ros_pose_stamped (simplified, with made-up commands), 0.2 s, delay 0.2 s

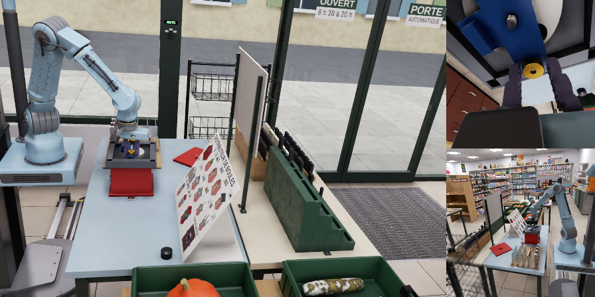R 399 -234 983, 0 0 -100, 97 -23 0, 30. Base. Camera 433 -1578 1625, 22 88 -42, 98 -20 9
pose: {position: {x: 0.3994, y: -0.2339, z: 0.9833}, orientation: {x: 0.784, y: 0.621, z: 0.001, w: 0.000}}
gripper: {position: 0.0305}
base: {forward: 0.0000, left: 0.0000, turn_left: 0.000}

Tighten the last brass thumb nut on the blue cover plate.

pose: {position: {x: 0.4014, y: -0.2353, z: 0.9830}, orientation: {x: 0.782, y: 0.624, z: 0.002, w: 0.000}}
gripper: {position: 0.0000}
base: {forward: 0.0000, left: -0.0001, turn_left: 0.000}
